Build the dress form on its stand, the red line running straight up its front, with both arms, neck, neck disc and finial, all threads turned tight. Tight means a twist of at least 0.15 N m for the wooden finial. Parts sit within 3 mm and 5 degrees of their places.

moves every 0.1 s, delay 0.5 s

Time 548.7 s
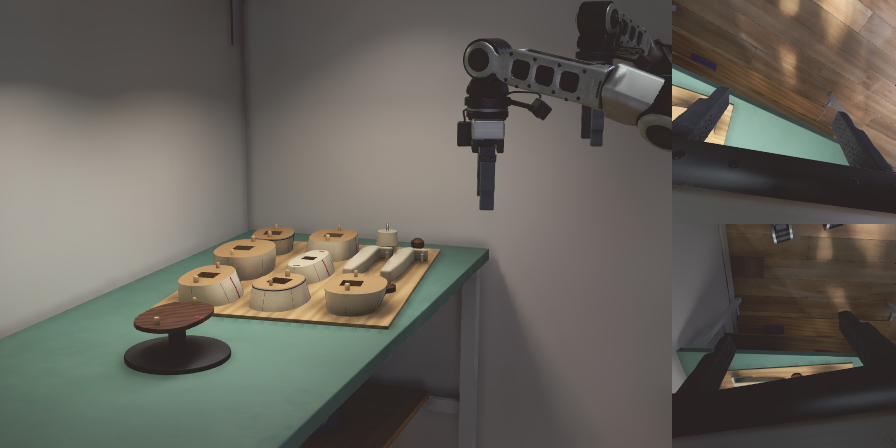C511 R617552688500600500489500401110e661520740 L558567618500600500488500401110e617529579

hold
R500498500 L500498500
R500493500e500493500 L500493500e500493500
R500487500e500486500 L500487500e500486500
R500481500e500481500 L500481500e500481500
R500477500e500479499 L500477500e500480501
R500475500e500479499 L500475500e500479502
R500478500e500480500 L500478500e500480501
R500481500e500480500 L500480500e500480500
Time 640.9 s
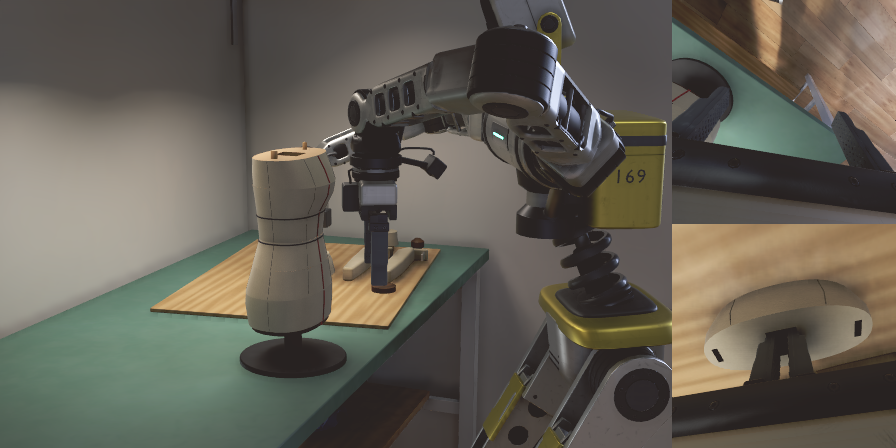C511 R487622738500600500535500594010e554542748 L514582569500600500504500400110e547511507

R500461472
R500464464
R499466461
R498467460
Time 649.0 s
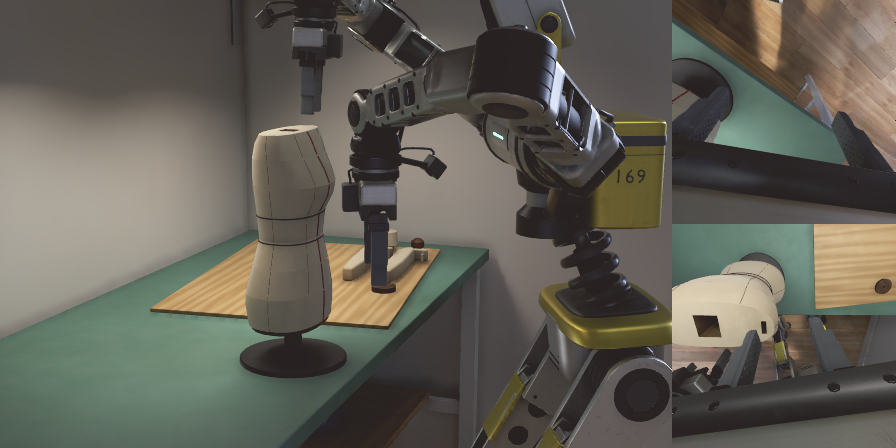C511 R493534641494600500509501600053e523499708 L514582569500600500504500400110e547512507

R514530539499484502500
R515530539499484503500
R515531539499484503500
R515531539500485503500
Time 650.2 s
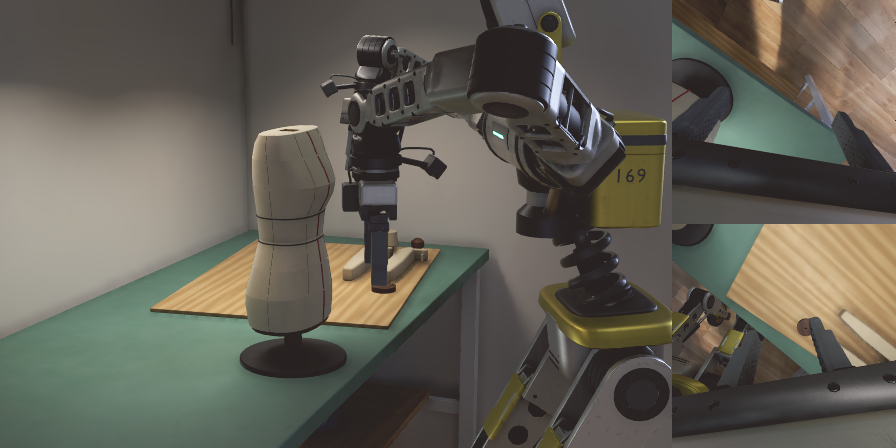C511 R513569695485598488440501580053e571540752 L514582569500600500504500400110e547511507

R515530539498483502500
R516530539498484502500e524507490
R515530537498485502500e517507492
R514531533499486502500e511505494
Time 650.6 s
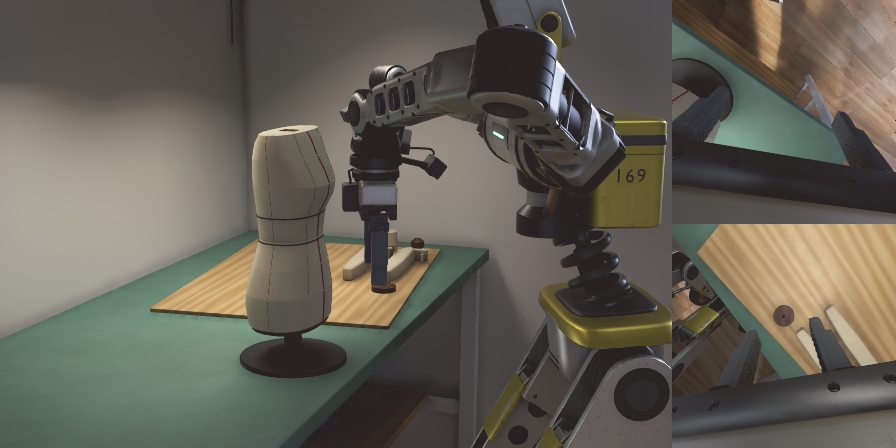C511 R520583712486597480423502564053e594550749 L514582569500600500504500400110e547512507

R511529527499488501500e508504496
R507522517499492501500
R503513508
R501505502
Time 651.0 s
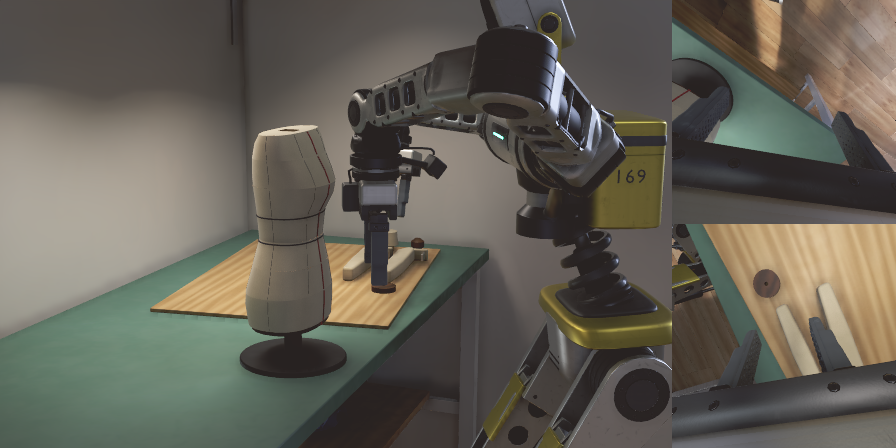C511 R526595727488596474411501546053e604552746 L514582569500600500504500400110e547511507

R500501500
hold
hold
R501505505
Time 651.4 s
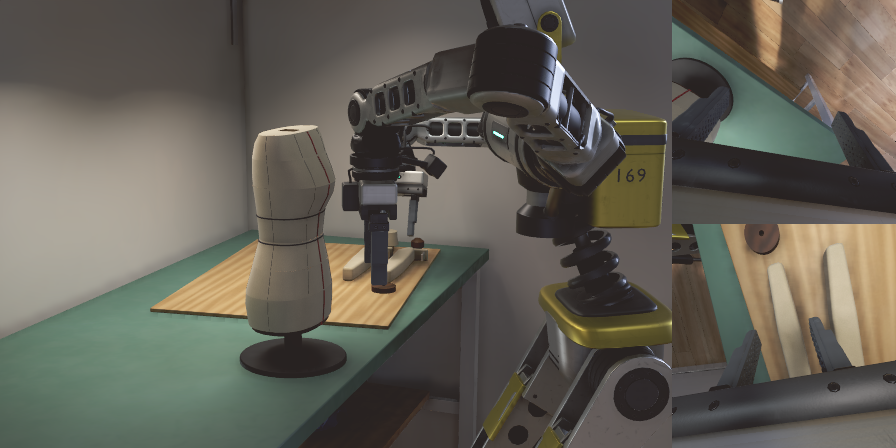C511 R531608739491595470404500529053e608554744 L514582569500600500504500400110e547511507

R502510510
R503517514500499500500
R504522516
R503524512e499504500
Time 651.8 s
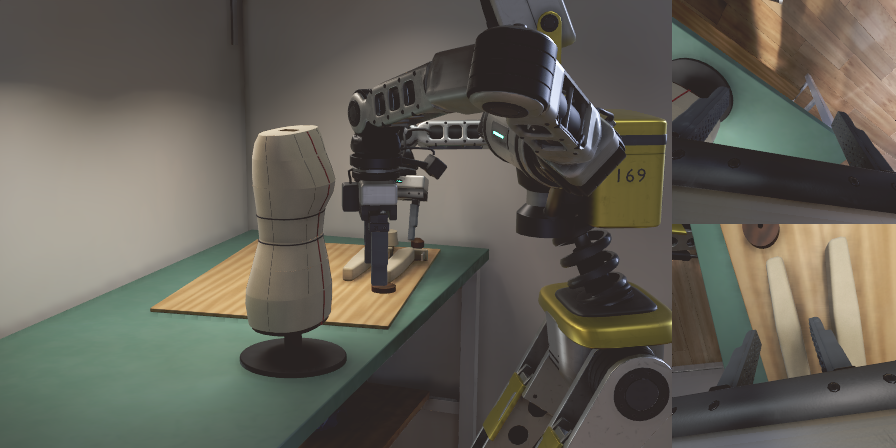C511 R532608739491595470404500529053e608554744 L514582569500600500504500400110e547511507

R502523506
R501519502
R500514500
R500508500
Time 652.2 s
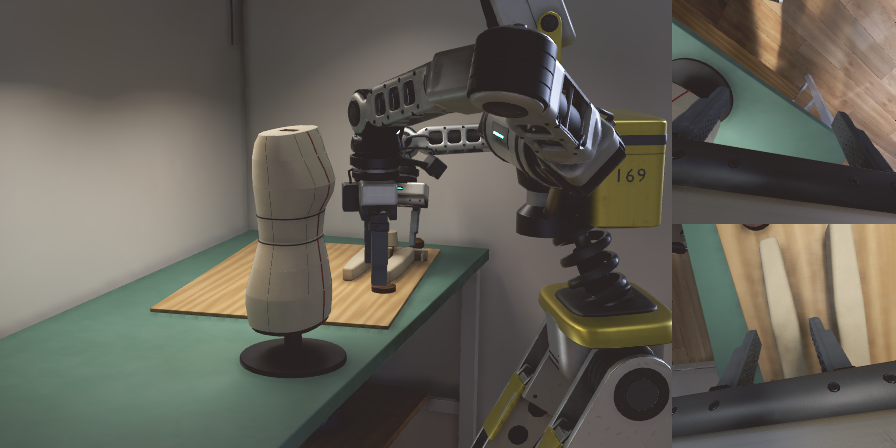C511 R533614744491595470404500528053e608554744 L514582569500600500504500400110e547511507

R500503500501500500460
R500501500500500500460
R500500500500500500460
hold
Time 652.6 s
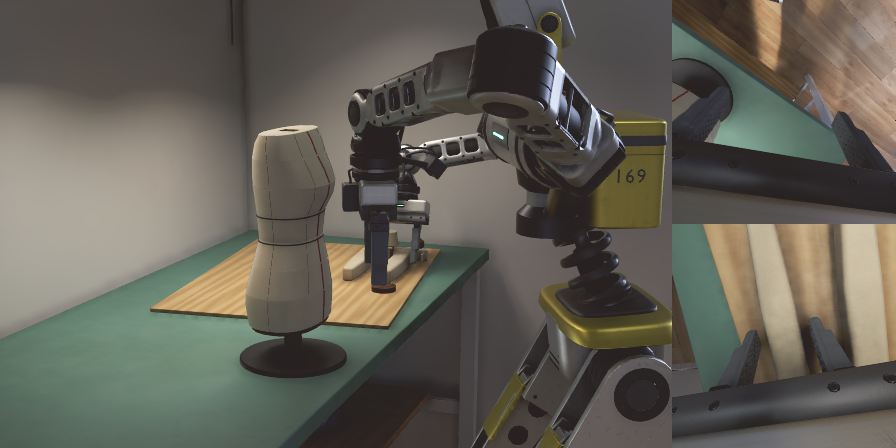C511 R533624746491595470404500528053e606555745 L514582569500600500504500400110e547511507

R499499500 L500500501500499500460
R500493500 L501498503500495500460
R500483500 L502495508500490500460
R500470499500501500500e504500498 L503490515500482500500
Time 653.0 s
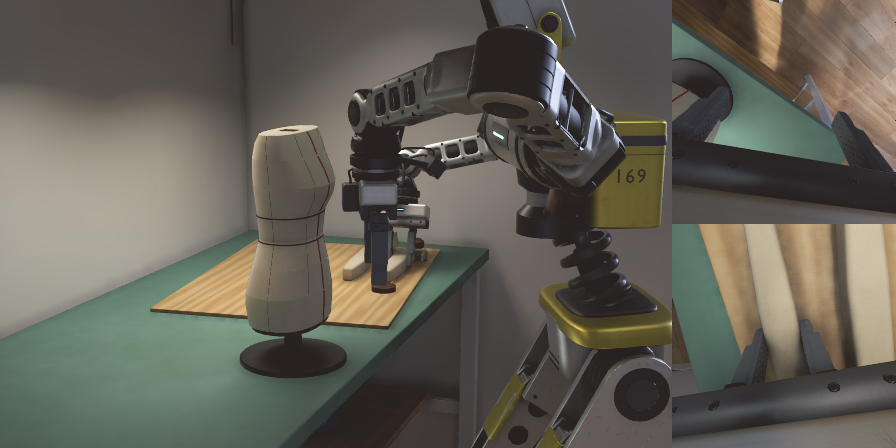C511 R533625746491595471404500528033e606555745 L514582569500600500504500400110e547511507

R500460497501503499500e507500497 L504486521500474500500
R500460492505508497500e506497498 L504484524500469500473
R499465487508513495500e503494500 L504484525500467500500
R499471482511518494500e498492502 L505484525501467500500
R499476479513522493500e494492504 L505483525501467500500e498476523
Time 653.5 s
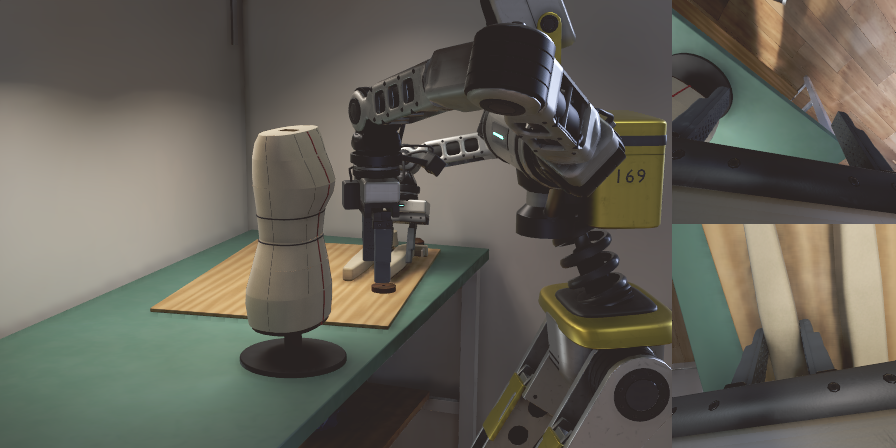C511 R533620746491595471404500528034e607554744 L514581572500600500515500401098e545508510

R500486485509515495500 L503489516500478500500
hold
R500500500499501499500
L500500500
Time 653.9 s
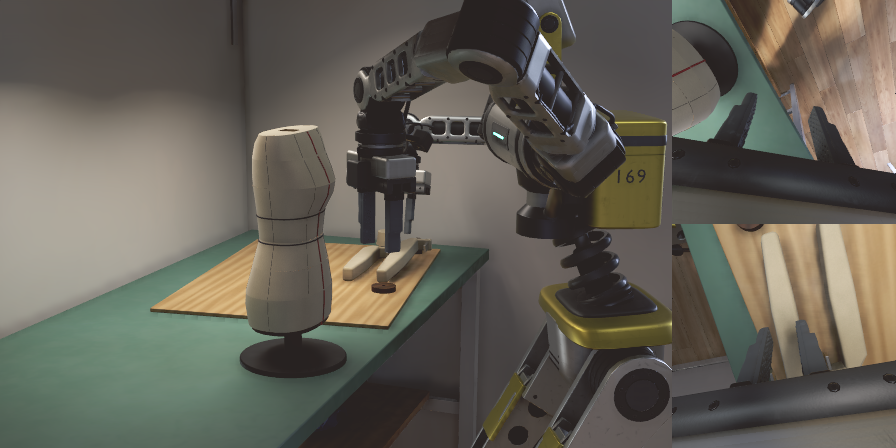C511 R533603742492598481410501543000e609552744 L516574582500600499559500419056e542499519

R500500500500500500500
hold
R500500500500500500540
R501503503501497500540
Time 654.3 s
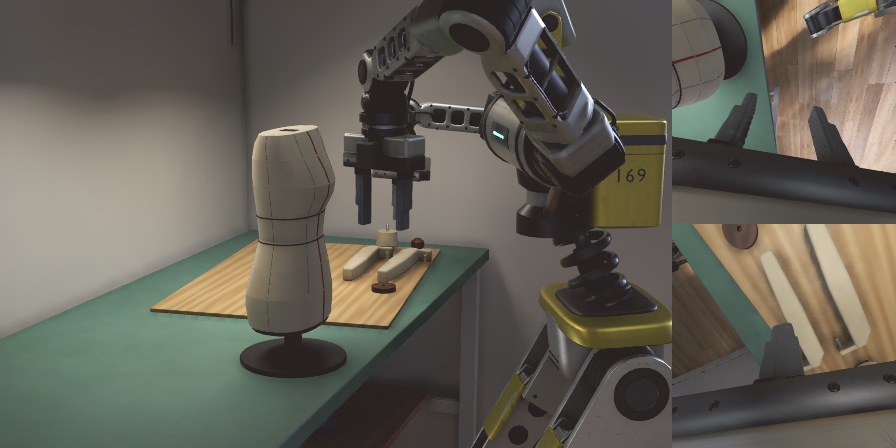C511 R533598737496600493418501558000e607551745 L517570588500600499577500437056e542494523

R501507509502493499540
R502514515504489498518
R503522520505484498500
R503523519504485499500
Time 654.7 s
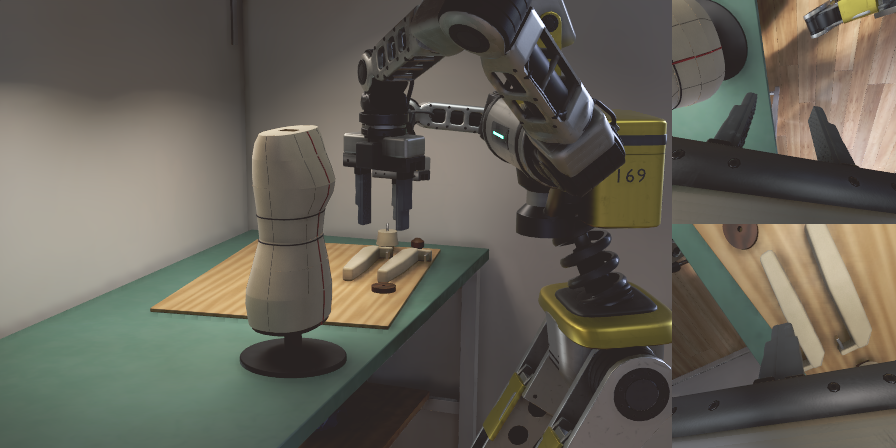C511 R533598737496600492418501558000e607551745 L517570588500600500577500436056e542494523

R502519511503491499500e500501500
R501511504
R500504502
hold
